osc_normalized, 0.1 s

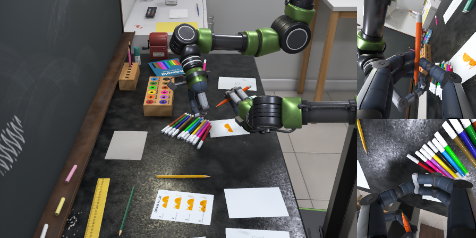R 412 23 92, -18 15 -97, 39 -90 -21, 3, tips 0 -11 129, 12 9 129, -12 10 129. L 326 1 148, 47 -88 -4, -24 -8 -97, 3, tips 0 12 144, 12 -9 145, -12 -7 145. Base. Camera 326 1044 734, 13 -83 -54, -99 -14 -2

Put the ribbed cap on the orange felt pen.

[0.000, 0.000, 0.000, 0.000, 0.000, 0.000, 1.00, 0.000, 0.000, 0.000, 0.000, 0.000, 0.000, 0.000, 0.000, 0.000, 0.021, -0.009, -0.050, 0.040, -0.042, -0.055, 1.00, 0.000, 0.000, 0.000, 0.000, 0.000, 0.000, 0.000, 0.000, 0.000, 0.000, 0.000, 0.000]
